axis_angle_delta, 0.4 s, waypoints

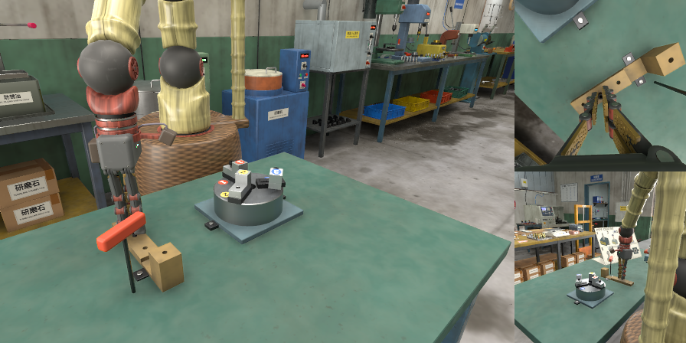R 520 -152 44, 3 0 -100, 99 -13 3, 8. Camera 1087 -90 388, -87 28 -41, 30 96 2

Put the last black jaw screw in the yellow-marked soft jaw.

position: -0.1 3.2 5.4; rotation: -0.02 0.03 1.00 5.7; gripper: 0.0
